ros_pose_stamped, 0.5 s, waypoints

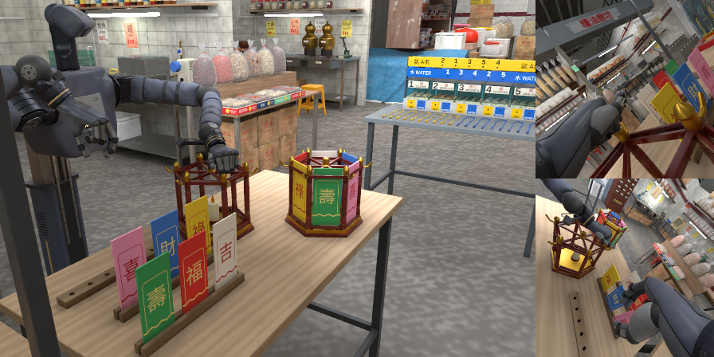R 442 -346 353, 0 0 -100, 87 49 0, 31, tips 15 24 124, 23 70 125, 6 70 126, -10 40 66, -21 40 59. L 647 -77 202, 39 -40 -83, -57 59 -56, 0, tips 55 -100 78, 23 -47 57, 5 -45 53, -12 -42 46, -29 -43 45. Base. Camera 1205 -1152 652, -34 87 -34, 93 36 -1
right_pose: {position: {x: 0.4420, y: -0.3461, z: 0.3526}, orientation: {x: 0.507, y: 0.862, z: 0.000, w: 0.002}}
right_gripper: {position: 0.0311}
right_thumb: {thumb_x: 0.0147, thumb_y: 0.0236, thumb_z: 0.1242}
right_index: {index_x: 0.0234, index_y: 0.0695, index_z: 0.1252}
right_middle: {middle_x: 0.0065, middle_y: 0.0700, middle_z: 0.1256}
right_ring: {ring_x: -0.0096, ring_y: 0.0399, ring_z: 0.0659}
right_little: {little_x: -0.0211, little_y: 0.0396, little_z: 0.0595}
left_pose: {position: {x: 0.6471, y: -0.0766, z: 0.2024}, orientation: {x: -0.358, y: 0.886, z: -0.273, w: 0.112}}
left_gripper: {position: 0.0000}
left_thumb: {thumb_x: 0.0547, thumb_y: -0.1002, thumb_z: 0.0780}
left_index: {index_x: 0.0227, index_y: -0.0467, index_z: 0.0566}
left_middle: {middle_x: 0.0052, middle_y: -0.0450, middle_z: 0.0533}
left_ring: {ring_x: -0.0124, ring_y: -0.0420, ring_z: 0.0464}
left_little: {little_x: -0.0290, little_y: -0.0426, little_z: 0.0448}
base: {forward: 0.0000, left: 0.0000, turn_left: 0.000}

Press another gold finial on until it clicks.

right_pose: {position: {x: 0.4451, y: -0.3464, z: 0.3515}, orientation: {x: 0.507, y: 0.862, z: -0.001, w: 0.000}}
right_gripper: {position: 0.0318}
right_thumb: {thumb_x: 0.0148, thumb_y: 0.0228, thumb_z: 0.1242}
right_index: {index_x: 0.0244, index_y: 0.0701, index_z: 0.1252}
right_middle: {middle_x: 0.0064, middle_y: 0.0704, middle_z: 0.1256}
right_little: {little_x: -0.0209, little_y: 0.0396, little_z: 0.0595}
left_pose: {position: {x: 0.6579, y: -0.0357, z: 0.2224}, orientation: {x: -0.361, y: 0.886, z: -0.270, w: 0.111}}
left_thumb: {thumb_x: 0.0545, thumb_y: -0.1003, thumb_z: 0.0780}
left_index: {index_x: 0.0230, index_y: -0.0475, index_z: 0.0554}
left_middle: {middle_x: 0.0052, middle_y: -0.0476, middle_z: 0.0517}
left_ring: {ring_x: -0.0129, ring_y: -0.0433, ring_z: 0.0461}
left_little: {little_x: -0.0291, little_y: -0.0440, little_z: 0.0455}
base: {forward: 0.0002, left: 0.0000, turn_left: 0.001}
